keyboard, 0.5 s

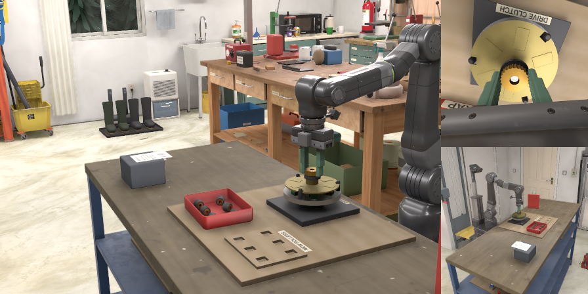R 237 495 1483, 0 100 0, 68 0 -73, 39. Base. Camera 1705, -1 27 96, 100 3 0

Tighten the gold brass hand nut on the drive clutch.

> z15
